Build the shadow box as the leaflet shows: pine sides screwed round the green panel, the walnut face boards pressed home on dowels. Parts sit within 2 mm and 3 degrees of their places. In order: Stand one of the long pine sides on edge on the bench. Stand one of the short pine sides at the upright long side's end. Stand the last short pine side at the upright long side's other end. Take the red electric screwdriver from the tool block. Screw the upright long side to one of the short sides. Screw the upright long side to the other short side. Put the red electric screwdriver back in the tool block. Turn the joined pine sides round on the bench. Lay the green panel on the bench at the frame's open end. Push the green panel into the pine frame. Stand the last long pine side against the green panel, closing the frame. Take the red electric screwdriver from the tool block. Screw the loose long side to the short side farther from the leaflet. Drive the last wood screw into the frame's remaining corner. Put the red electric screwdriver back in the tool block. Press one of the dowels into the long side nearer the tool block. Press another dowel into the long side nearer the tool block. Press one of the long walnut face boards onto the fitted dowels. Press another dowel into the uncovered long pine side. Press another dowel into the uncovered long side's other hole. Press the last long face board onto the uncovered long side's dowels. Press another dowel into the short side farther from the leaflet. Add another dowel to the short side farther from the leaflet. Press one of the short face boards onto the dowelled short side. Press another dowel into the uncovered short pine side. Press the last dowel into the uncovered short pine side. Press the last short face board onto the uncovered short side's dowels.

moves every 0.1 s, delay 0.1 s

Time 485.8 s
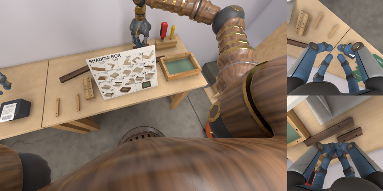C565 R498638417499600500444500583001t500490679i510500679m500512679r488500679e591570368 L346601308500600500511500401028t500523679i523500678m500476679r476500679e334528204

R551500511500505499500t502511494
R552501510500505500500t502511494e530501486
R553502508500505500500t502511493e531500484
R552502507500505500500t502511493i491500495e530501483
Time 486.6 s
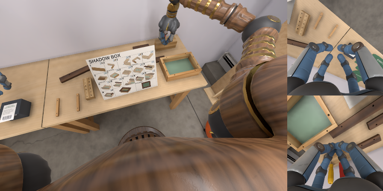C565 R543640425500600500457500590001t500491679i510500679m500512679r488500679e620572353 L346601309500600500511500401028t500523679i523500678m500476679r476500679e334529204

R553503502500507500500t502511494e523503481
R552504501500507500500t502511494e521501482
R552504502500506499500t502511494
R552505502500506499500t502511494
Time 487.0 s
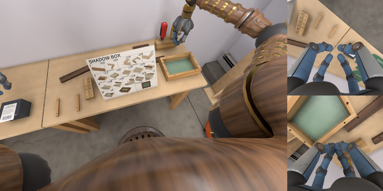C565 R566641426499600500466500594001t500491679i510500679m500512679r488501679e631572343 L346601309500600500511500401028t500523679i523500678m500476679r476500679e334529205

R547511501500506500500t502511493
R539518501500505500500t502511493e510507488
R523521501500503499500t502511493
R509520500t502511494
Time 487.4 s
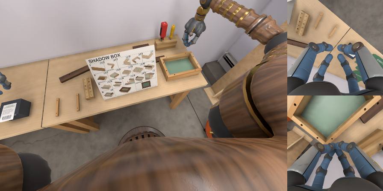C565 R587646427499600500474500597001t500491679i510500679m500512679r488501679e638575336 L346601309500600500511500401028t500523679i523500678m500476679r476500679e334528205

R501513499t502511494
Rt502511494
Rt502511494
Rt502511493
